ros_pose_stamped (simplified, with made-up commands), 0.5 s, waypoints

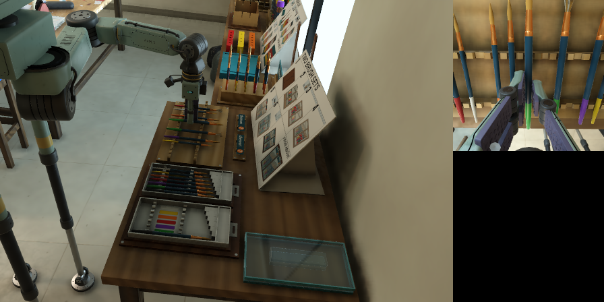R 543 276 849, 1 0 -100, 0 -100 0, 8. Base. Camera 661 -756 1517, 1 79 -61, 99 6 10
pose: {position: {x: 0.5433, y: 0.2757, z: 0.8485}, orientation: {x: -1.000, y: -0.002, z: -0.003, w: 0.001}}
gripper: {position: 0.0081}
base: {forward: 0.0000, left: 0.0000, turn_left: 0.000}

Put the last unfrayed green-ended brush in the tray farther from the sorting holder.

pose: {position: {x: 0.5433, y: 0.2009, z: 0.8693}, orientation: {x: -0.999, y: -0.003, z: -0.001, w: -0.038}}
gripper: {position: 0.0000}
